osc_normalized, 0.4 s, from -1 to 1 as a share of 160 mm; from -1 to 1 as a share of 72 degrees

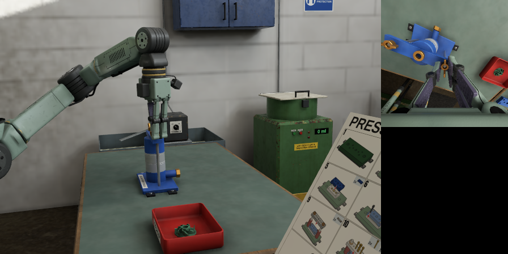R 696 -74 169, 0 0 -100, 42 -91 0, 15. Base. Camera 582 -1113 370, 19 96 -18, 98 -20 -3

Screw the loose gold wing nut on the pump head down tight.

[-0.002, -0.001, 0.006, 0.001, -0.001, -0.436, 0.99, 0.000, 0.000, 0.000]
